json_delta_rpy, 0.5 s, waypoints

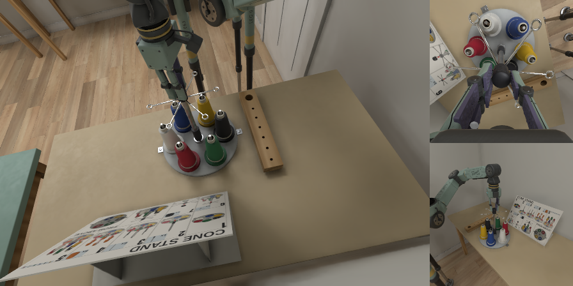R 577 -175 275, -1 0 -100, -92 40 0, 28. Base. Camera 973 -106 646, -50 -2 -87, 18 97 -13

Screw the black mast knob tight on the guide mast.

{"arm": {"position": {"x": 0.1, "y": -0.1, "z": 0.0}, "rotation": {"roll": 0.0, "pitch": -0.1, "yaw": -23.6}, "grip": 0.18}, "base": {"forward": -0.2, "left": 0.0, "turn_left": 0.0}}
